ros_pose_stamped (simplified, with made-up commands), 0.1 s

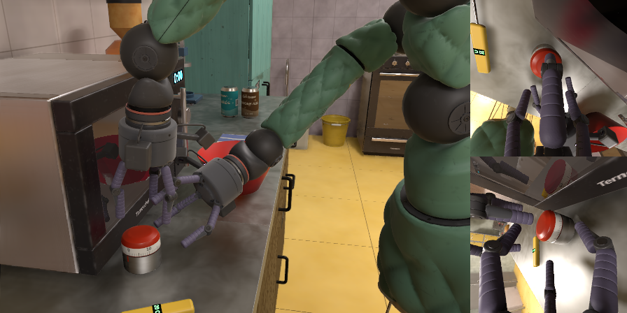R 187 589 960, -32 89 -33, 87 14 -48, 86. L 172 620 1002, 10 7 -99, 80 58 13, 69. Camera -406 693 1304, 87 -34 -35, -36 -93 0
right_pose: {position: {x: 0.1873, y: 0.5888, z: 0.9604}, orientation: {x: -0.626, y: -0.522, z: -0.198, w: 0.545}}
right_gripper: {position: 0.0859}
left_pose: {position: {x: 0.1718, y: 0.6199, z: 1.0025}, orientation: {x: 0.454, y: 0.889, z: 0.056, w: 0.028}}
left_gripper: {position: 0.0690}

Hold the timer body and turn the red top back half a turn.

right_pose: {position: {x: 0.1796, y: 0.6119, z: 0.9485}, orientation: {x: -0.626, y: -0.521, z: -0.199, w: 0.545}}
left_pose: {position: {x: 0.1710, y: 0.6304, z: 0.9786}, orientation: {x: 0.455, y: 0.888, z: 0.057, w: 0.028}}
